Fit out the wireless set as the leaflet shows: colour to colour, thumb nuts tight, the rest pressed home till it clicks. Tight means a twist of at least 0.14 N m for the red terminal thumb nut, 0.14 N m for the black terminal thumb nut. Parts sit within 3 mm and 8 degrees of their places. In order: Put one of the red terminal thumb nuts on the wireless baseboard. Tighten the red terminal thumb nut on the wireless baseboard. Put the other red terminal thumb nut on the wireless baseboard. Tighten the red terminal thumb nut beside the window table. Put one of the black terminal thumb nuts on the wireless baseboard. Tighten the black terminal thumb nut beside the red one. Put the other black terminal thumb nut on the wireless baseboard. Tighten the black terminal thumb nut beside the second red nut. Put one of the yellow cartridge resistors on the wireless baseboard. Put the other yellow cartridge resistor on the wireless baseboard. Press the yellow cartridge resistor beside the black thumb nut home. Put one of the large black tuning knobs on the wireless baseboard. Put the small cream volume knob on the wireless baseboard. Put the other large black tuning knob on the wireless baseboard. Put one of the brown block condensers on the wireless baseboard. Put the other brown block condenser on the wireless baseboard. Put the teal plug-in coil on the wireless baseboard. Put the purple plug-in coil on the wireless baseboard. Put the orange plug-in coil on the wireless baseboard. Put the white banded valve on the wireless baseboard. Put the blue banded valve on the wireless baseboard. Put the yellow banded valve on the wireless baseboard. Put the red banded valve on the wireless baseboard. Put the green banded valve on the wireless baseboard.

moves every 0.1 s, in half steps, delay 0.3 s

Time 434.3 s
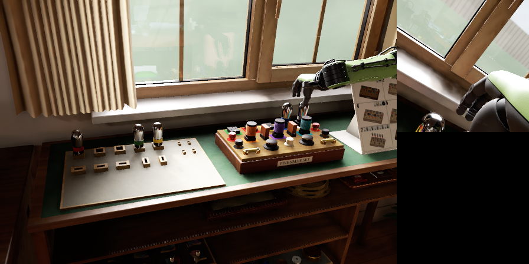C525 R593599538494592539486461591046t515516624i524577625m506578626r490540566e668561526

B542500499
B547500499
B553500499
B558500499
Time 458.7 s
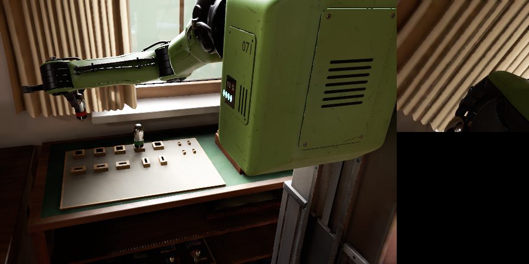C525 R413587492500587550487450586033t515522625i523570625m506571626r490542556e485553470

B441500499
B437500499
B434500500
B431500500
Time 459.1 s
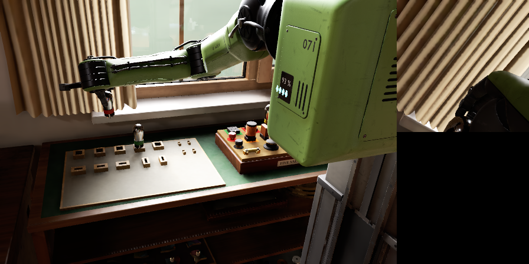C525 R434587499500587550487450586033t515522625i523570625m506571626r490542556e505553477

B430500500
B429500500
B428500500
B428500499
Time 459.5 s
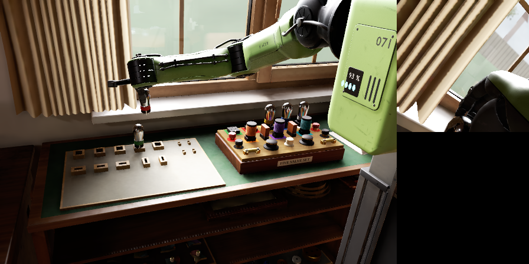C525 R462587508500587550487450586033t515522625i523570625m506571626r490542556e532553486

B430500499
B432500500
B434500500
B437500500
